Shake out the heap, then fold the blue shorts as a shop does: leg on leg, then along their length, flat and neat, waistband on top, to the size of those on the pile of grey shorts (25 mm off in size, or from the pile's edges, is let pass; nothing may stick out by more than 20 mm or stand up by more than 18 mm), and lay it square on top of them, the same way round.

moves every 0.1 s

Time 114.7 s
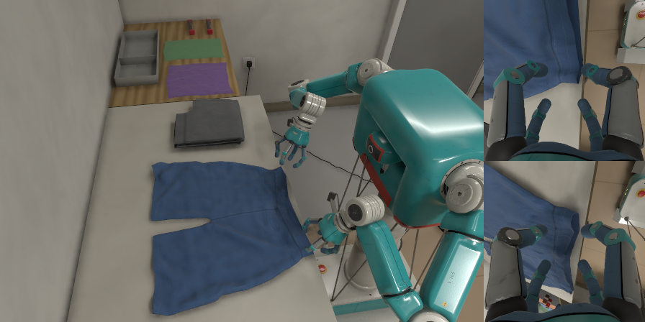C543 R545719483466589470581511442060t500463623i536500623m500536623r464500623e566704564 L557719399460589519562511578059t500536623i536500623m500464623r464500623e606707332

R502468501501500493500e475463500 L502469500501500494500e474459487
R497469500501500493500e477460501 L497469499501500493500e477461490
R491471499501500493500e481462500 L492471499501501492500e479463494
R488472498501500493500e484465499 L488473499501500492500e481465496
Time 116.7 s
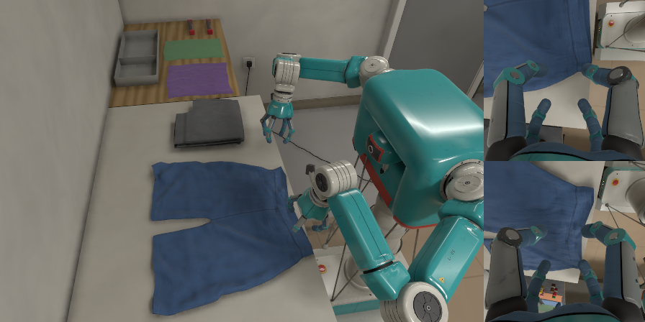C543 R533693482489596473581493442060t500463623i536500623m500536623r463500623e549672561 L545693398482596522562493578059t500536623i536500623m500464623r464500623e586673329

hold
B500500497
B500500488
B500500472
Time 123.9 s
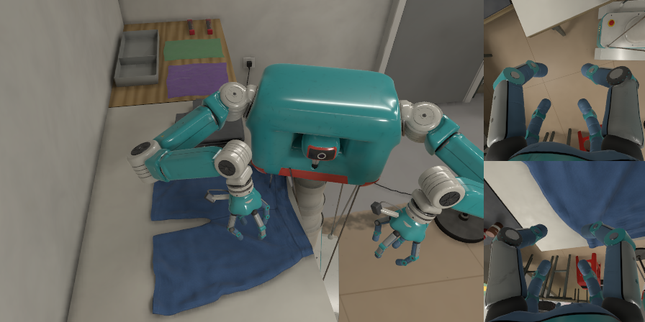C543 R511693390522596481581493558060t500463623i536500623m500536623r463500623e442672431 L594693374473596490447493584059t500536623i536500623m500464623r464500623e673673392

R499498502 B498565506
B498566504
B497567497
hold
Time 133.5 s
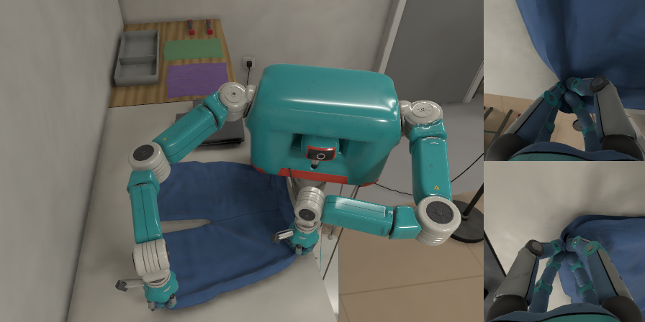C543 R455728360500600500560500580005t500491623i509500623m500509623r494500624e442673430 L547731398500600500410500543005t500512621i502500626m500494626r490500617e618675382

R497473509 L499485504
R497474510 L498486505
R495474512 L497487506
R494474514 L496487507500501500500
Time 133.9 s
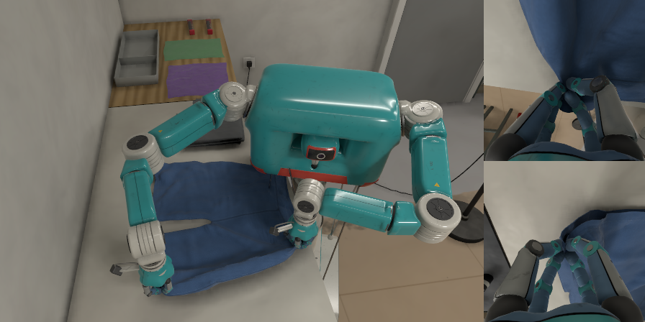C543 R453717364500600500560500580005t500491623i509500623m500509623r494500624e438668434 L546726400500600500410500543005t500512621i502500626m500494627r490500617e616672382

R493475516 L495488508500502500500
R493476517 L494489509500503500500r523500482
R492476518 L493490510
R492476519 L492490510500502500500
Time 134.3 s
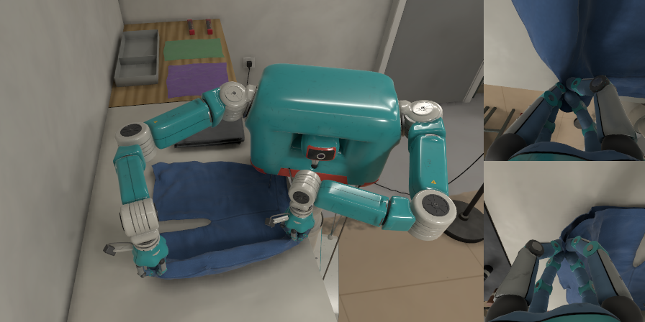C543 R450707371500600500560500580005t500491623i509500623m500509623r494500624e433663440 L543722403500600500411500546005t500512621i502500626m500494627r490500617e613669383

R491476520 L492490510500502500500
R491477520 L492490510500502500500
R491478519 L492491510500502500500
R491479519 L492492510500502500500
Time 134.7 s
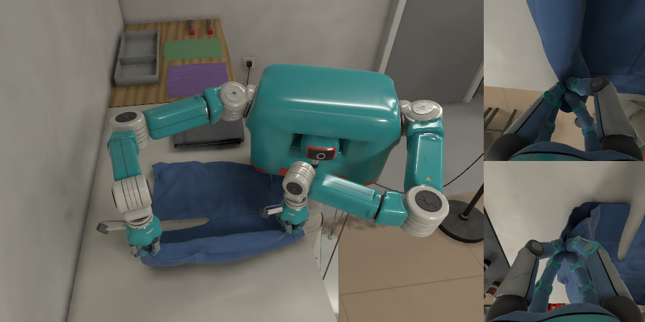C543 R446698379500600500560500580005t500491623i509500623m500509623r494500624e428658447 L540718407500600500413500549005t500512621i502500626m500494627r490500617e608667384

R491480519 L492492510500502500500
R492482519 L492492510500502500500
R492483518 L493493510500502500500
R492485516 L494494509
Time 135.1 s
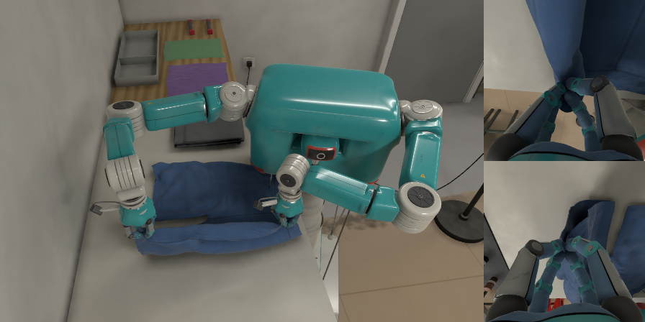C543 R443691387500600500560500580005t500491623i509500623m500509623r494500624e425654454 L536716411500600500414500552005t500512621i502500626m500494627r490500617e604666385

R495490510 L496496506500501500500
hold
hold
hold
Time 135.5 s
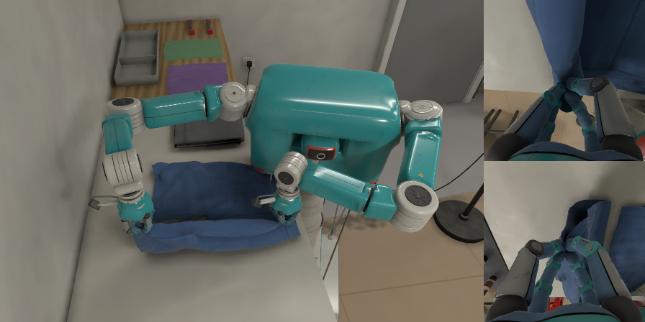C543 R442689388500600500560500580005t500491623i509500623m500509623r494500624e424653456 L536715412500600500415500552005t500512621i502500626m500494627r490500617e602665386

hold
hold
hold
hold
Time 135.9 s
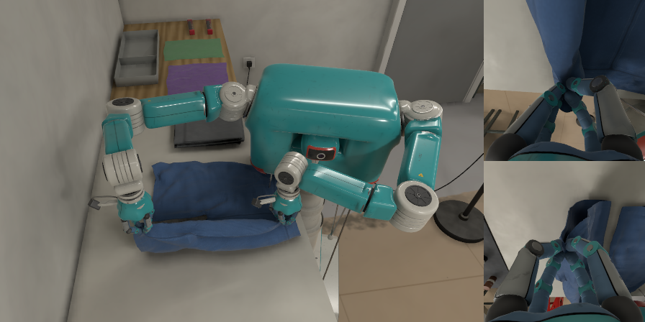C543 R442689388500600500560500580005t500491623i509500623m500509623r494500624e424653456 L536715412500600500415500552005t500512621i502500626m500494627r490500617e603665386

R499499502 L499499501
B494501500
B483501500
B470500504
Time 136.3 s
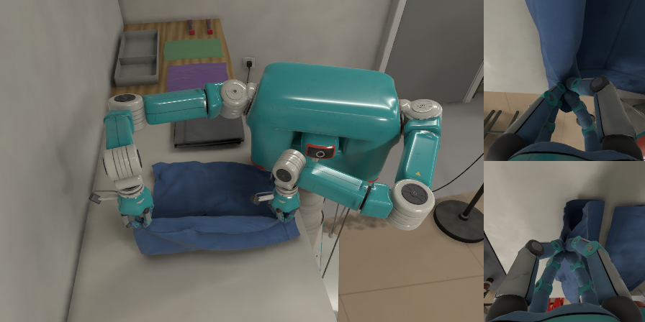C543 R441690395500600500562500579005t500491623i509500623m500509623r494500624e425653462 L535715417500600501416500554005t500512621i502500626m500494627r490500617e601665388

R501496504 L501497504499500500500 B458499510
B449499510
B442498509
B438498509
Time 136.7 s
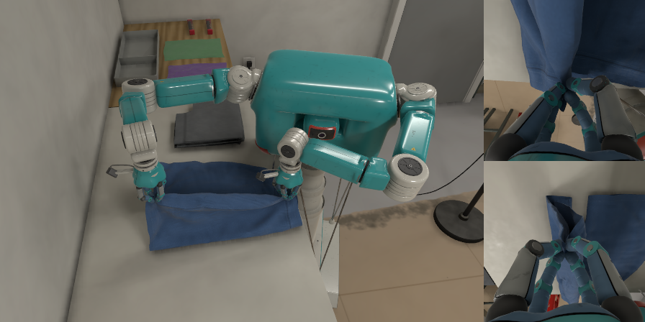C543 R446690417500600500561500579005t500491623i509500623m500509623r494500624e429653482 L540715439500600500415500553005t500512621i502500626m500494627r490500617e606665409

B437498507
B439498506
B443498505
B451498504
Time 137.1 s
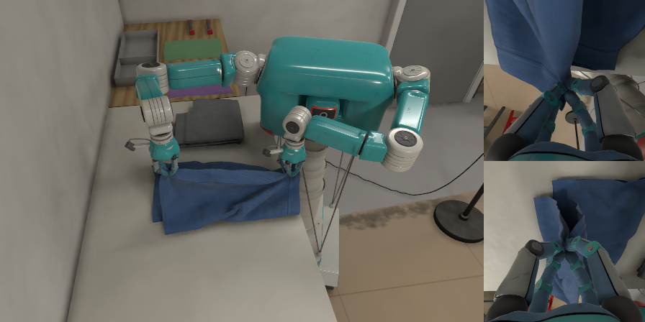C543 R452689441500600500561500580005t500491623i509500623m500509623r494500624e434653506 L546715464500600500415500553005t500512621i502500626m500494627r490500617e612665435

B462498502
B474498501
B487498501
hold
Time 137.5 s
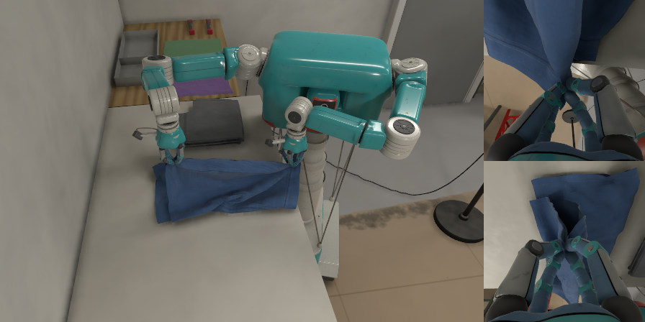C543 R454689449500600500560500580005t500491623i509500623m500509623r494500624e437653517 L548715473500600500415500552005t500512621i502500626m500494627r490500617e615665446

hold
hold
hold
B500500500
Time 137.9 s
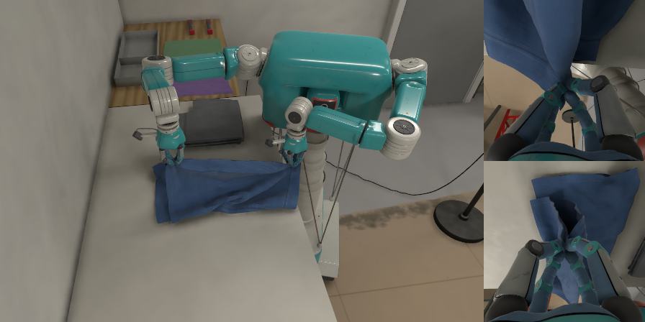C543 R454689449500600500560500580005t500491623i509500623m500509623r494500624e437653517 L548715473500600500415500552005t500512621i502500626m500494627r490500617e615665447

hold
hold
hold
hold
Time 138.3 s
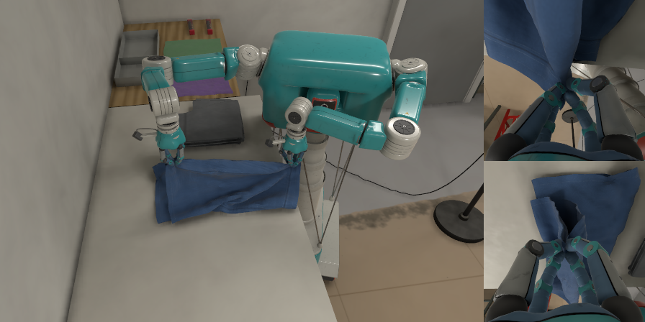C543 R454689449500600500560500580005t500491623i509500623m500509623r494500624e437653517 L548715473500600500415500552005t500512621i502500626m500494627r490500617e615665447

hold
hold
hold
hold
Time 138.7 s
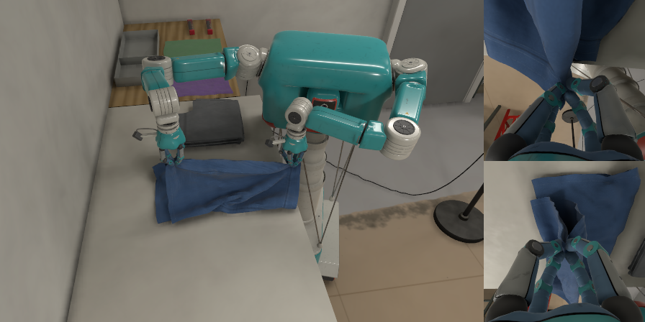C543 R454689449500600500560500580005t500491623i509500623m500509623r494500624e437653517 L548715473500600500415500552005t500512621i502500626m500494627r490500617e615665447

hold
hold
R495497506498500500500 L498499501500501500500
R489495510496500499500 L496499501500502500500
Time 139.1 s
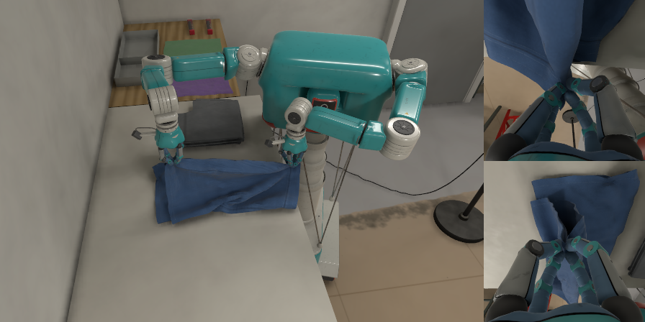C543 R453689450500600498560501580005t500491623i509500623m500509623r494500624e436652519 L547715473500600500415500553005t500512621i502500626m500494627r490500617e614665447

R486494513494500499500 L494499502500503500500
R485494514494500499500 L494499503500503500500
R485495515494500499500 L494499503500503500500
R485496515493500499500 L494499502500503500500
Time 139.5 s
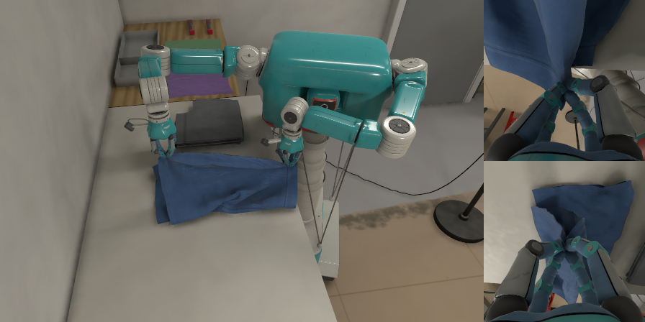C543 R447688456502599489560507579005t500491623i509500623m500509623r494500624e433650530 L544715474500600500418500557005t500512621i502500626m500494627r490500617e612665448

R485496516493500499500 L494500502500503500500
R485497517493500499500 L494500503500503500500i456500457
R486499517492500499500 L493500503500504500500
R489502518492500500500 L493500503500504500500
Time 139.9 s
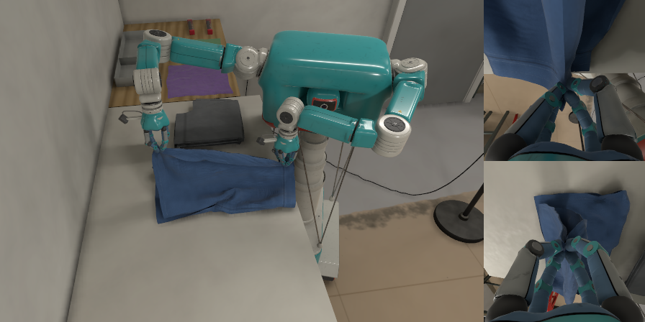C543 R441688463503598478561515578005t500491623i509500623m500509623r494500624e433644544 L541716474500600500421500561005t500512621i502500626m500494627r491500617e609665449

R491505518492500500500 L494500503500504500500
R491508518492500499500 L495500503500503500500
R492510519492500499500 L495500504499502500500
R492511519493500499500 L495500504
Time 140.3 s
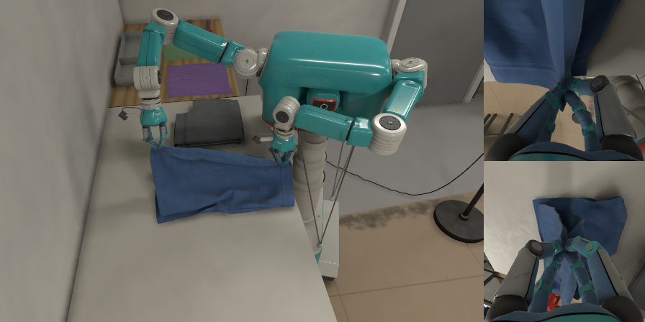C543 R438692470504595468561523576005t500491623i509500623m500509623r494500624e437632558 L538716476500600500423500564005t500512621i502500626m500494627r491500617e607665451

R493512518493500499500 L495501505500501500500
R493513517492500499500 L495501504
R494513516493500499500 L496501504
R494512516493500499500 L496501505
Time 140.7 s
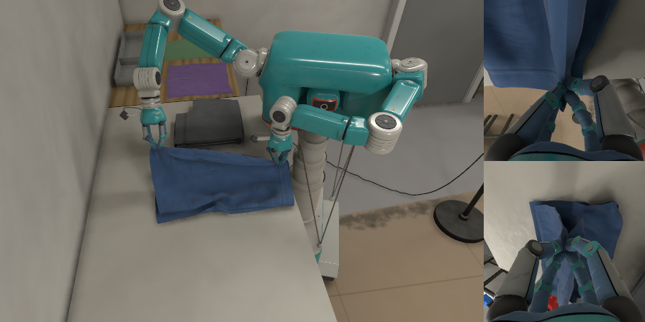C543 R436698477506591458561530573005t500491623i509500623m500509623r494500624e443624565 L536717477500600500424500565005t500512621i502500626m500494627r491500617e604665452

R495512515494500499500 L496501505
R495511514495500500500 L497500504
R498507509497500500500 L498499502
hold
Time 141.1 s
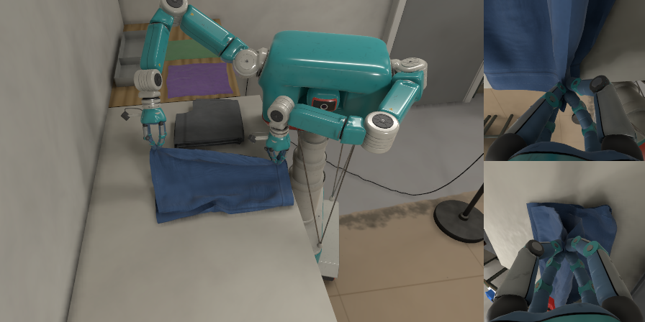C543 R434702481506588452561534571005t500491623i509500623m500509623r494500624e446621569 L535717478500600500424500564005t500512621i502500626m500494627r491500617e603665453

L500499501
hold
hold
hold
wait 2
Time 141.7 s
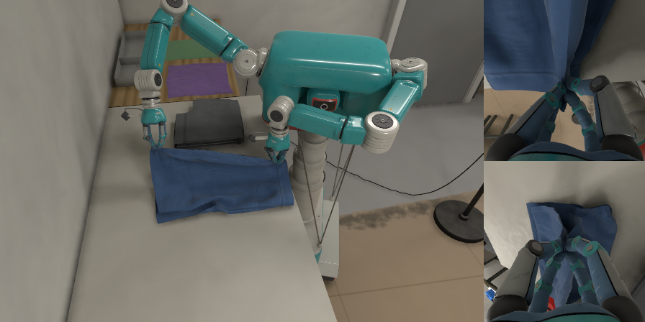C543 R434702481507588453561534571005t500491623i509500623m500509623r494500624e446621569 L535717478500600500424500564005t500512621i502500626m500494627r491500617e602665453

R501493494501500500500 L500496498
R502487488503500500500 L500493495
R502484484504500501500 L500492493
R502484483504500501500 L500492493
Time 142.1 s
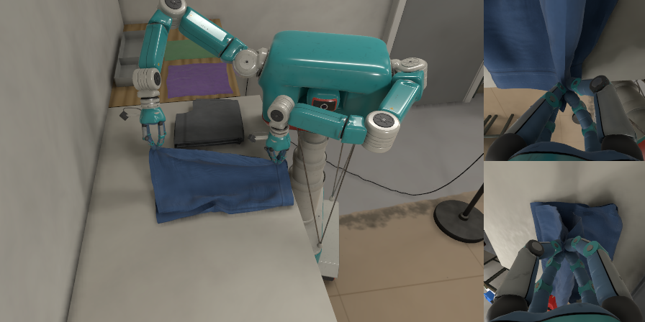C543 R435698476506590456561531573005t500491623i509500623m500509623r494500624e444623567 L535716477500600500424500565005t500512621i502500626m500494627r491500617e603664453

R503484482505500501500 L500491492
R503483481505500501500 L499491492
R503482480505500501500 L499491492
R503482480505500501500 L500490492
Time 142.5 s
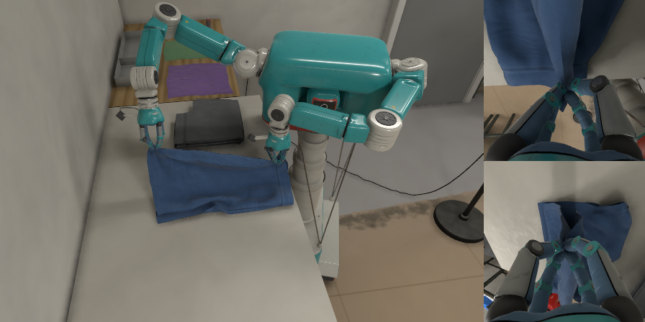C543 R436691468505593463561527575005t500491623i509500623m500509623r494500624e439630560 L534712473500600500424500564005t500512621i502500626m500494627r491500617e603662452

R503482479505500501500 L500490491m500546456
R504483478505500501500 L499491491
R504484477505500501500 L499491490
R503485477506500501500 L500491490m500546455
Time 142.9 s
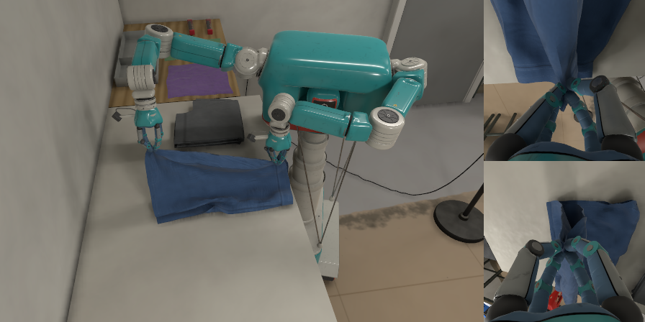C543 R437685459504595470561522577005t500491623i509500623m500509623r494500624e433643547 L534709469500600500424500564005t500512621i502500626m500494627r491500617e604660452

R504485477506500501500 L500492490
R504486476505500501500 L500493490
R504487476505500501500 L499492490
R504488477505500501500 L499492490
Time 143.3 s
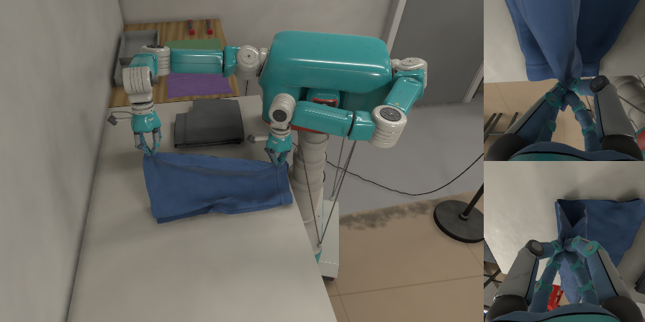C543 R439679448504597478561516578005t500491623i509500623m500509623r494500624e434650529 L534706464500600500423500564005t500512621i502500626m500494627r491500617e605658452

R504488477505500502500 L500492491
R504488478504500502500 L500493491
R504489479504500501500 L500494491
R503490480504500501500e514490472 L500494492
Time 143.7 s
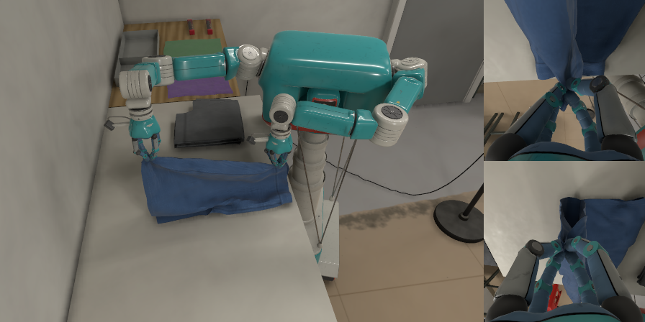C543 R440675438502599485560511579004t500491623i509500623m500509623r494500624e439650513 L534703460500600500423500564005t500512621i502500626m500494627r491500617e605656451

R503490481504500501500e515486475 L500494492
R503491483503500501500 L500495493
R502495490 L500497497
hold
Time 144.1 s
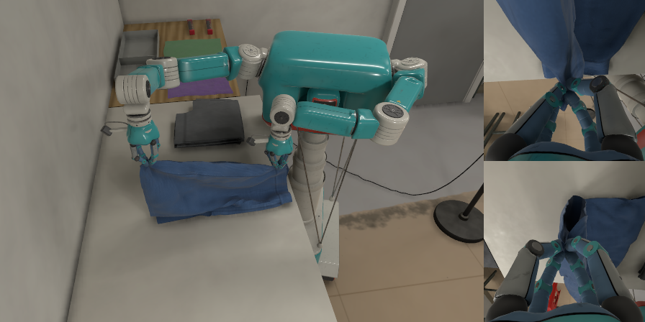C543 R441673431501599490560508579004t500491623i509500623m500509623r494500624e444646504 L534702457500600500424500564005t500512621i502500626m500494627r491500617e605655451

R500498502500500500500 L500498501
hold
hold
hold
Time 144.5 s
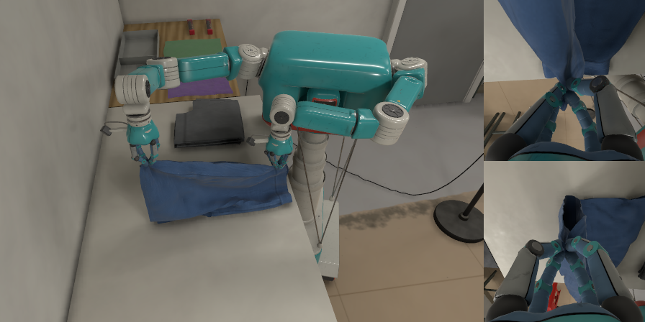C543 R441673431501599490560507579004t500491623i509500623m500509623r494500624e444646504 L533702456500600500424500564005t500512621i502500626m500494627r491500617e605655451

hold
hold
hold
hold
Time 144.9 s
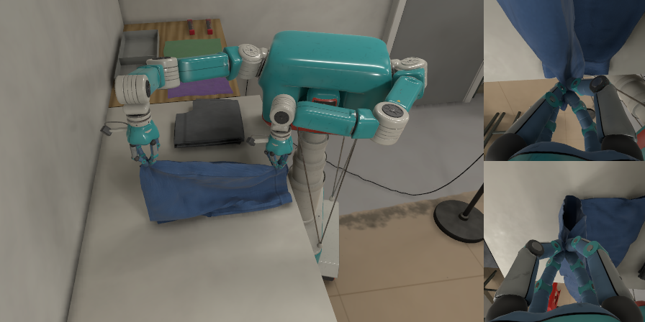C543 R441673431501599490560507579004t500491623i509500623m500509623r494500624e444646504 L533702457500600500424500564005t500512621i502500626m500494627r491500617e605655451

hold
hold
hold
hold
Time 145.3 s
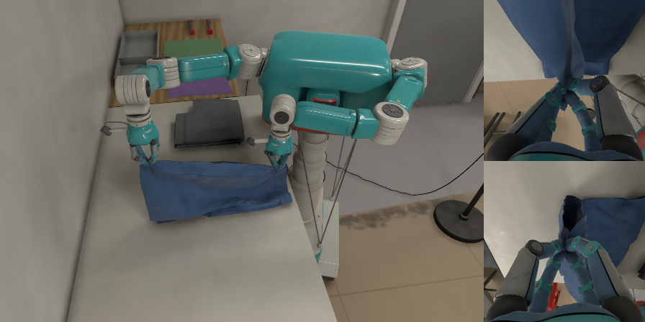C543 R441673431501599490560507579004t500491623i509500623m500509623r494500624e444646504 L533702457500600500424500564005t500512621i502500626m500494627r491500617e605655451

hold
hold
R504505500 L502501502
R507512500 L503505503
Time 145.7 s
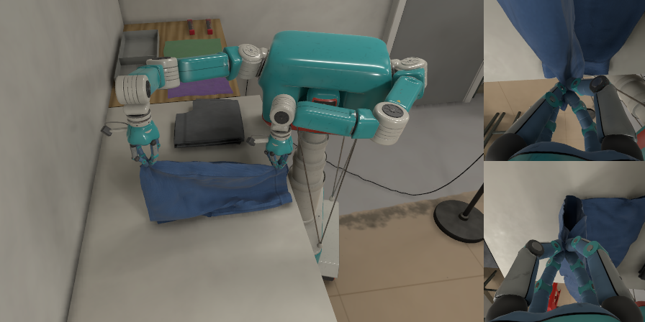C543 R442673431501599490560508579004t500491623i509500623m500509623r494500624e444646504 L534702457500600500424500564005t500512621i502500626m500494627r491500617e605656451

R508515501 L504507503
R506514502499500500500 L503507503
R503513507497500500500 L503507504
R499512512496500499500 L503506505
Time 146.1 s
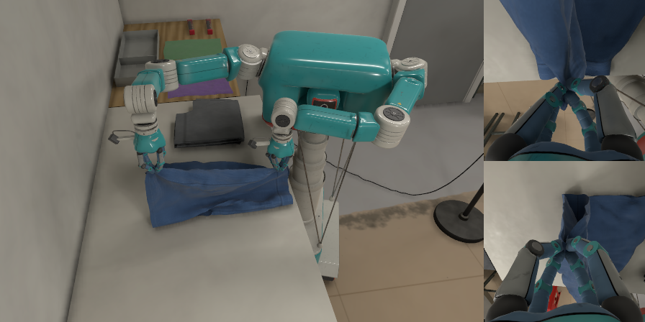C543 R444680432501599488560509579004t500491623i509500623m500509623r494500624e442650507 L535706458500600500424500564005t500512621i502500626m500494627r491500617e606658451

R497511516495500499500 L502506506
R497511518495500499500 L501506507
R497511521495500499500 L500506509
R497511523495500499500 L500505509
